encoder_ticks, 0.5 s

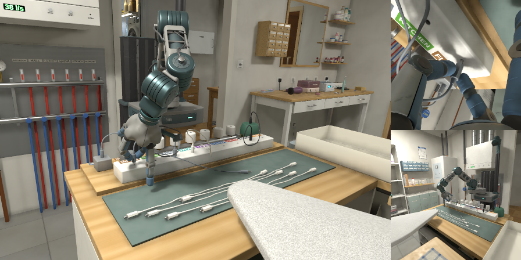R joints 19 3 45 91 44 67 22, 453 -280 874, -52 -9 -85, 16 -99 0, 8, tips 0 -13 157, 105 0 153, 0 13 157, -97 0 156. Torso joints 587. Base. Camera 1179 -541 1180, -80 53 -28, 54 84 4
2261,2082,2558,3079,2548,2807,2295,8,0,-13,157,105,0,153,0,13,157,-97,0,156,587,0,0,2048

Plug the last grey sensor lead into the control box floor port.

2260,2085,2555,3085,2542,2805,2298,0,0,9,143,107,0,151,0,-19,134,-101,0,154,587,0,0,2048
